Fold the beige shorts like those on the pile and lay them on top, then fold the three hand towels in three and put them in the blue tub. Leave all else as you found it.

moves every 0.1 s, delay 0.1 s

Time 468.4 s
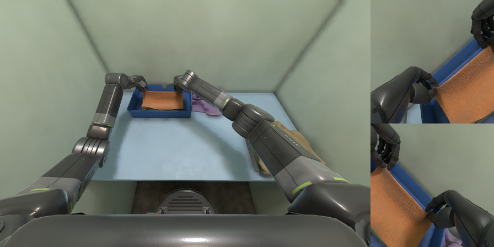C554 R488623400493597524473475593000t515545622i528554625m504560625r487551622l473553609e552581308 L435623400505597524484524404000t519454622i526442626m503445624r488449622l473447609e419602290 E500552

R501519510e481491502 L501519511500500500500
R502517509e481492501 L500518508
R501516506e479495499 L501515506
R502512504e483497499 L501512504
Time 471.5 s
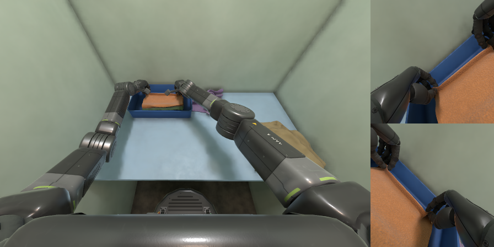C554 R487636410491595531473467591000t513546621i525555626m504560625r487551622l473553609e538579307 L435635409506595532484532407000t517453622i523441626m503445624r488449622l473447609e424600294 E500552

R503497499t503490503i498503500m500499500r500507500l500506500 L500498499501500500500t498511502i499501499m501497501r500493500l499493500
R503497499t504486503i498505499m500501499r500508500l500507500 Lt498515503i499498499m500493502r500492500l499492500
R502496498500500501500i498503499m500500499r500503500l500504500 L501498498t498512502i499499499m500496501r500496500l500496500
Rt501491501i499506500m500505500r500506500l500506500 L502497498t499510501i499495500m500494501r500494500l500494500
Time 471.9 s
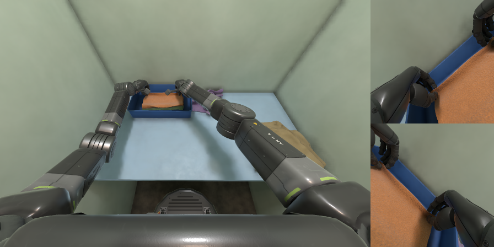C554 R488635410491595531473467591010t515535624i521559625m504559625r487560622l473561609e538578307 L435635409506594532484533407010t515465624i521441625m504440625r488440621l472439609e424600294 E500552

R501497498t500498500i500502500m500502500r500502500l500503500 Lt500502500i500498500m500498500r500498500l501497500
R501497498t499495499i500506500m500506500r500507500l500507500 L501497499t500504500i500494501m500495500r500494500l500493500
Rt499497500i500504500 Li500496500
R501497498l500504500
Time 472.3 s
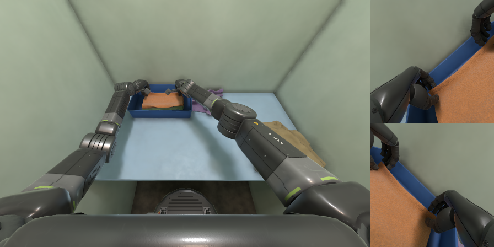C554 R488635410491595531473467591020t515529624i521564625m504564625r487565622l473567609e539578307 L435635409506594532484533407020t515471625i521436626m504436626r488435622l473433609e424600294 E500552

Ll500499500
hold
Rt500498500i500502500m500503500r500502500l500502500 Lt500502499i500498500m500498499r500498500l500499500
Rt500496499i500504500m500504500r500503500l500504500 Lt500504500i500496501m500496500r500496500l500497500
R501498497i500503500l500503500 L501497499i500496500
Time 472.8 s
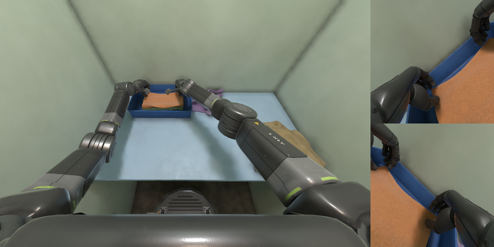C554 R488635410491595531473467591025t515527625i521567625m504567625r487568622l472569609e540578307 L435635409506594532484533407025t515473625i521434625m504433626r488433622l472431609e424600294 E500552

Rt500498500 Lm500498500
Rt500497500i500502500m500503500r500503500l500502500 Li500498500m500498500r500498500l500498500
R502498498t500497500i500503500m500503500l500503500 L501498498t500503500i500497500m500497500r500497500l500496500
Ri500503500r500503500l500503500 Lt501502500i500498500m500498500r500498500l500498500
